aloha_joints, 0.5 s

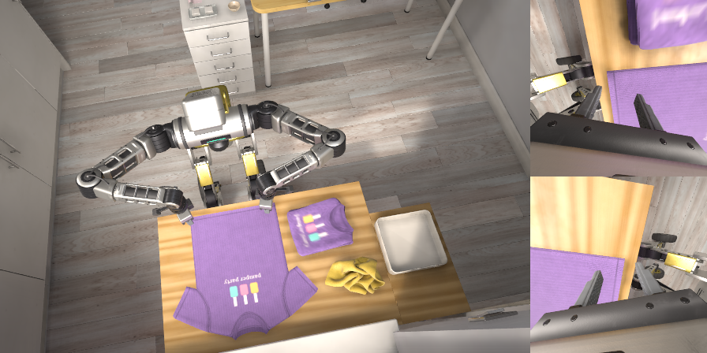R joints 117 53 -110 129 -76 82 -36, 332 -185 73, 0 0 -100, -95 -30 1, 58. L joints 105 45 -98 122 -79 87 -36, 358 146 73, 0 0 -100, 93 -36 0, 58. Torso joints 233. Base. Camera 848 79 1459, -40 5 -91, 22 97 -4
[1.840, 0.789, -1.711, 2.123, -1.385, 1.520, -0.623, 0.53, 2.038, 0.930, -1.918, 2.249, -1.331, 1.434, -0.626, 0.53, 0.233, 0.000, 0.000, 0.000]

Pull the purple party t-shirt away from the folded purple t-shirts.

[1.826, 0.832, -1.748, 2.172, -1.426, 1.488, -0.349, 0.49, 2.018, 0.878, -1.957, 2.243, -1.368, 1.369, -0.301, 0.49, 0.232, 0.000, 0.000, 0.000]
